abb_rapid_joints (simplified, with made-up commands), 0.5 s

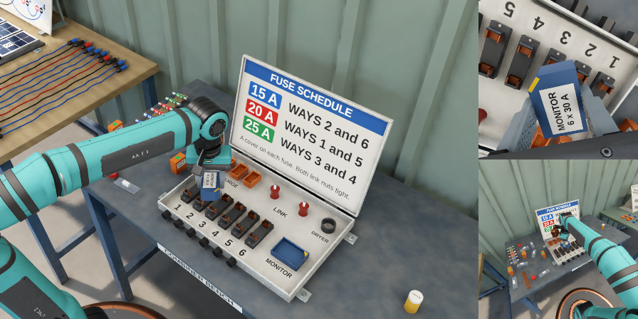R joints 30 -15 114 0 82 -49, 441 -220 108, 0 1 -100, -33 95 0, 49. Camera -330 -598 1032, 67 26 -70, 35 -94 -1
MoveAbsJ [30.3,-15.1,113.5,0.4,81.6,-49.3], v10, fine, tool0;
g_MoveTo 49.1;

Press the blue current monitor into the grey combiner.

MoveAbsJ [46.2,-10.3,109.5,0.1,80.8,-90.1], v300, fine, tool0;
g_MoveTo 39.3;
